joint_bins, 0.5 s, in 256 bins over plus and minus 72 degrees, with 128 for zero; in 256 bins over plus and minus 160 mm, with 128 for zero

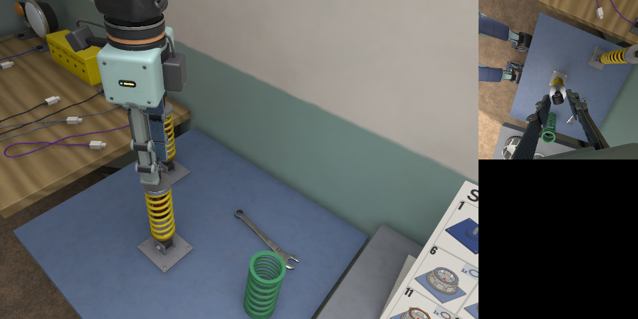R joints 37 21 39 113 -17 51 -110, 456 -30 228, 0 0 -100, 86 51 0, 39. Torso joints 250. Base. Camera 214 -333 569, 63 40 -66, 58 -81 6

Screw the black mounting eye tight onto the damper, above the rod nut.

128 128 128 128 128 128 128 32 128 128 128 128
